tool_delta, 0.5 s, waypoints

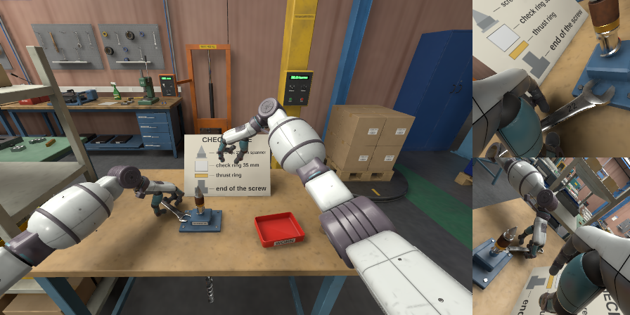R -27 367 682, -21 96 17, -98 -19 -9, 21, tips 21 29 153, 23 87 154, 8 54 93. L -290 585 624, 7 100 -2, -64 3 -77, 24, tips 24 -28 133, 25 -89 136, 9 -54 93. Base. Camera 594, 0 47 88, 100 0 0

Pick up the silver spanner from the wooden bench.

R500500500500500500501t500500500i500500500m500500500 L499500514500500500501t500500500i500500500m500500499 B500500500
